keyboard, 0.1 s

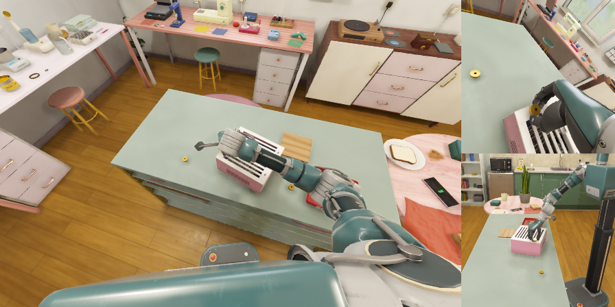R -32 607 398, -2 100 1, -14 -1 99, 18, tips 15 28 125, 23 63 125, 6 61 125, -10 43 56, -22 42 51. Base. Head -5 58. Camera 739, 0 85 53, 100 0 0

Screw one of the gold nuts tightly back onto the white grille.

> e7 x15 thumb 0 -4 1
